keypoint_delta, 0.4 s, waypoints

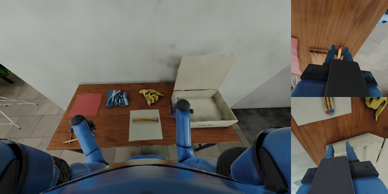R 218 689 352, 2 96 27, -4 -27 96, 40. L -420 795 243, 1 100 0, 20 0 -98, 29. Base. Camera 874, 0 80 60, 100 0 0

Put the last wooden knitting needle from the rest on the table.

R500500500 L400500468499500501495499500 B500500500
